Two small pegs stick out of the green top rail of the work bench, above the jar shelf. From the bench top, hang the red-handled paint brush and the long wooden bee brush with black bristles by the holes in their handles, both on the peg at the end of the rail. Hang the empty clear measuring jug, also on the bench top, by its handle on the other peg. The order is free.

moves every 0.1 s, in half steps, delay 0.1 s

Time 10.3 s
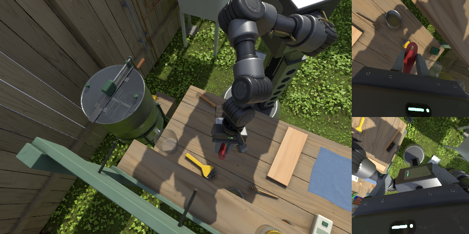C565 R539586430500600500474500596110e553567494 L518678287477591464403480509030e539600372

L474384474481514507500e529460512
L470386472477512508500e525466510
L461390468475512509500
L453392464472512508500
L445396459469512508500
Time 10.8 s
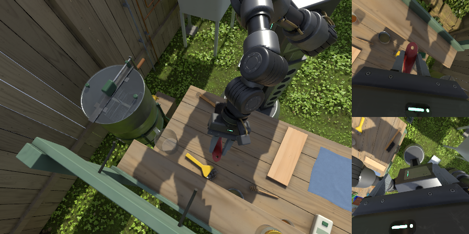C565 R539586430500600500474500596110e553567494 L510649279467581451406476525030e545593375

L439400461465512508500
L434404464462510508500
L432408472461508506500
L434412483459508507500
L437416491459506507500
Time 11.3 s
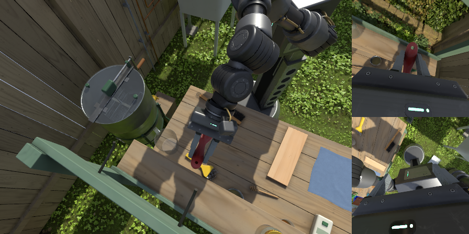C565 R539586429500600500474500596110e553567494 L494625270458560432410481539030e543595376

L439422501459506507500
L442426509458504505500
L445432519458504505500
L448434526458504505500
L451436531461502506500
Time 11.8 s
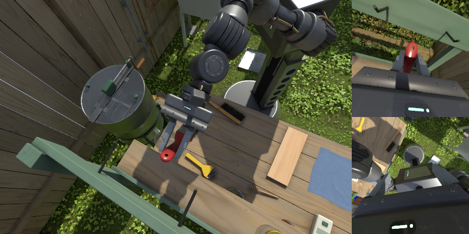C565 R539586429500600500474500596110e553567494 L479606272452531418413493548030e536603385

L460446530466502506500
L478468517479502504500
hold
hold
L503500498
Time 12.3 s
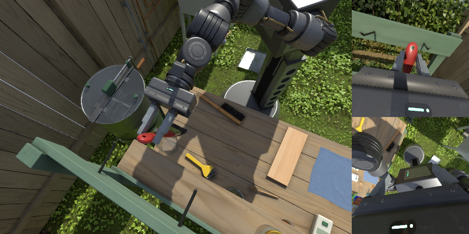C565 R539586430500600500474500596110e553567494 L472597277450512414414500551030e533608390

hold
hold
hold
hold
L472496511505498497500
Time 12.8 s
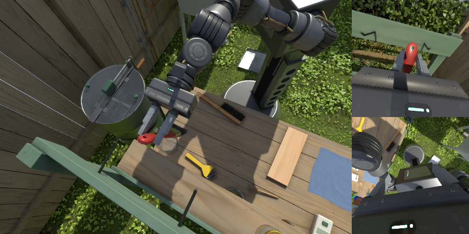C565 R539586430500600500474500596110e553567494 L473597277450512414414500550030e533608390

L443494518510498494500
L427492523512498492500
L434496519510500494500
L452500507
L477506494
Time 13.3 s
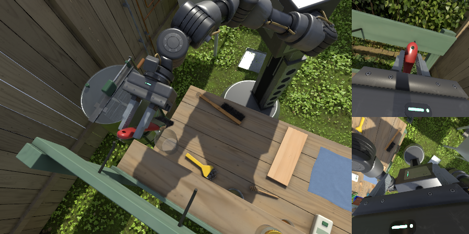C565 R539586430500600500474500596110e553567494 L459596281452522415413501549030e534606380

L494506490
L500502496
L500498500
hold
hold
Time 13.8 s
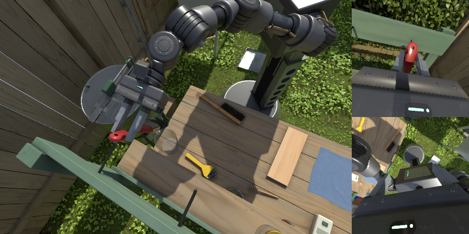C565 R539586430500600500474500596110e553567494 L457597279452522415413500550030e534607378

hold
hold
L498502497503500501500
L496506493
L496508491
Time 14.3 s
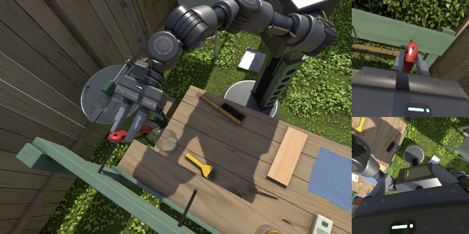C565 R539586430500600500474500596110e553567494 L456597278452522415413500549030e534607377

L495508492
L495506492
L495506492
L497506492
L496508493498502501500
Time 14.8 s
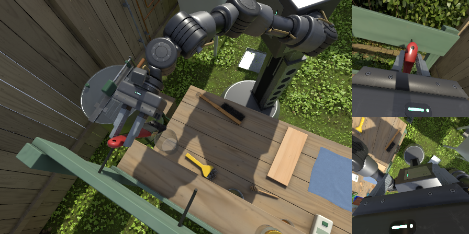C565 R539586430500600500474500596110e553567494 L455599276452522415413500550030e534608374

L494508490490500506500
L492510488480500510500
L491508487474500515500
L491506487472500516500
L491504487472500516500
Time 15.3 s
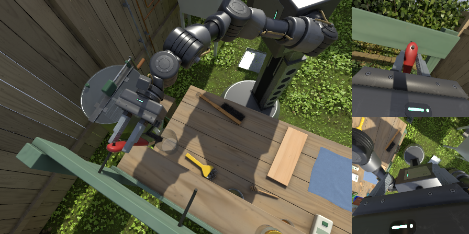C565 R539586430500600500474500596110e553567494 L453601273450503414413500550030e528618379

L491504487472500516500
L492502484474500515500
L491502482476500515500
L489502479481500512500
L486504478482500509500
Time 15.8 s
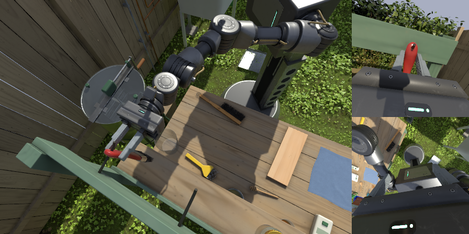C565 R539586430500600500474500596110e553567494 L451602269451479415414499550030e524631376

L488502477487500506500
L490504480493500504500
hold
L499500498
hold
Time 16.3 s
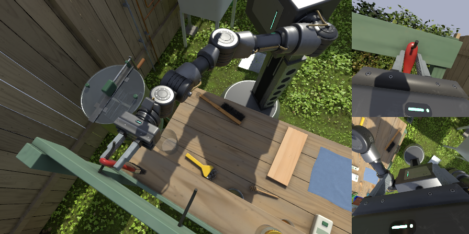C565 R539586429500600500474500596110e553567494 L449603265452472417414499550030e524635369

hold
L500500500
L499500498500500500530
hold
hold
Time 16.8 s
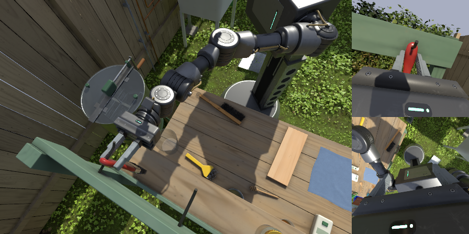C565 R539586429500600500474500596110e553567494 L448603265452473417414499550044e524635369

L501500502
hold
hold
L509498518
L526498548
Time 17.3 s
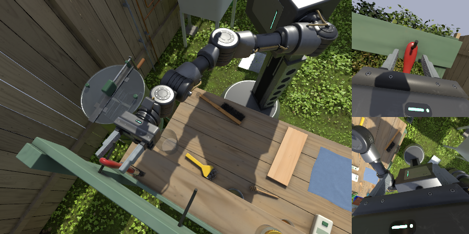C565 R539586429500600500474500596110e553567494 L449603266452473417413499550060e523635371

L540498574
L548496586
L539496568
L519498533
hold
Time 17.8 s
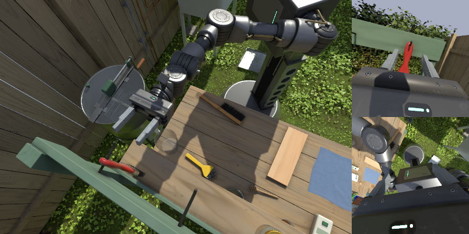C565 R539586431500600500474500596110e553567494 L458602282452472417414500550060e522634392

hold
hold
L501498502
hold
hold
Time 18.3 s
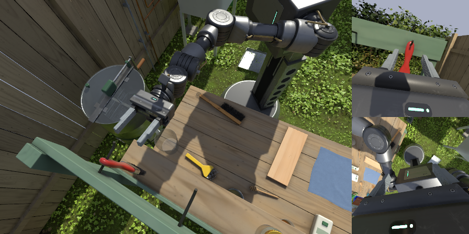C565 R539586430500600500474500596110e553567494 L458603281452473417413499550060e522634392

hold
hold
hold
L505500504492494503495e489558498
L508496516486490504500e484584498
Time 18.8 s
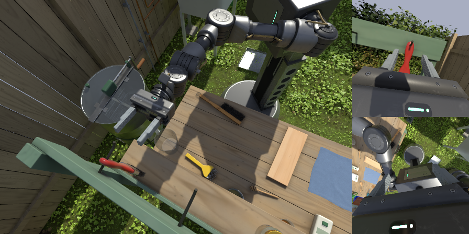C565 R539586429500600500474500596110e553567494 L459602281453471416413500549060e522637392

L507498522483488506500e489580502
L509492521481486507500e493558497
L512494526476482511500
L517492530472478511500
L520492535468476513500
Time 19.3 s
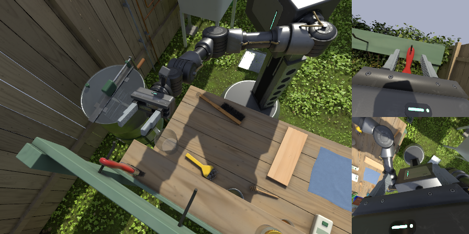C565 R539586430500600500474500596110e553567494 L461601287468453418407501536055e520654392

L521494536468476513500
L520494539468476513500
L523494543468476513500
L529498545468476513500
L532500550468476513500
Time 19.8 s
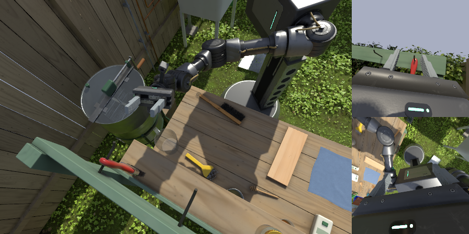C565 R539586430500600500474500596110e553567494 L467600298491429430401497516055e520667388

L537502557468476513500
L539504561468476513500
L542506566466474514500
L546506568468474516500
L548510571469476515500
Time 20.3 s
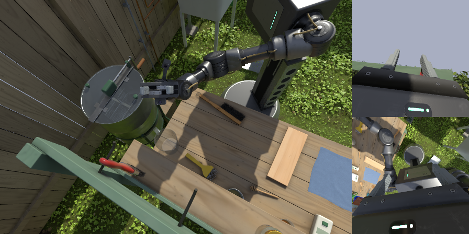C565 R539586430500600500474500596110e553567494 L477601313513413453401487496055e523680383

L549512573469476515500
L551512576469476515500
L554514580469474518500
L556516583470474517500
L557520585469474518500
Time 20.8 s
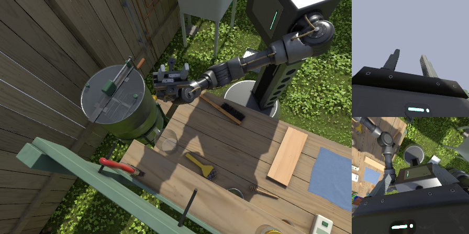C565 R539586430500600500474500596110e553567494 L490605333532407481406471482055e527692377

L555522586469476518500
L555524586470476519500
L555526586470476519500
L554530584471474521500
L552534585471476521500
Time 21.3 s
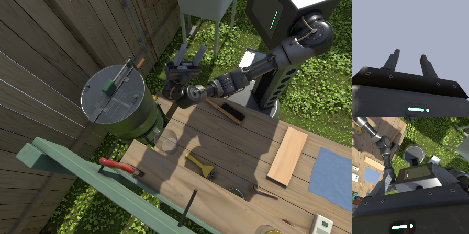C565 R539586430500600500474500596110e553567494 L503612355548413513417451474055e534703367

L551534584471476521500
L550538582469476522500
L547542581470478524500
L545546578471478526500
L543548577471478526500
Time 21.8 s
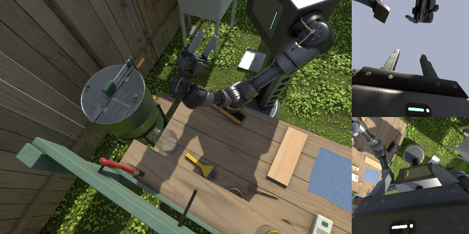C565 R539586430500600500474500596110e553567494 L515622375558430542434430474055e542706350

L539552572471480526500
L537556569471480526500
L535560565471480528500
L532564560472482530500
L528566555472484530500
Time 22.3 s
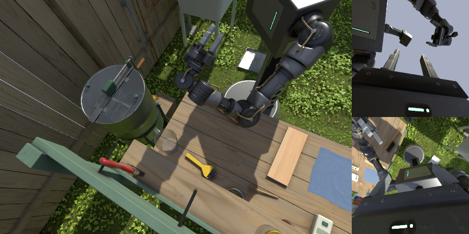C565 R539586430500600500474500596110e553567494 L524637392562457565455412485055e551696328

L524570551472484530500
L520574546472486530500
L517578541472486530500
L514580536471488533500
L509582530471490533500
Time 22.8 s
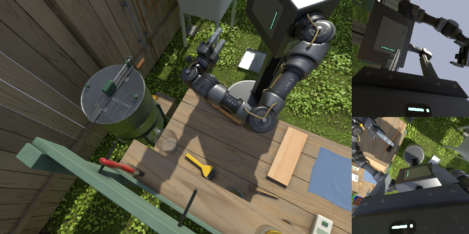C565 R539586430500600500474500596110e553567494 L529657403561490579479402503055e555672313

L505584523473490532500
L501588521472492530500
L497590514471494533500
L494590509471496533500
L491592504471496533500
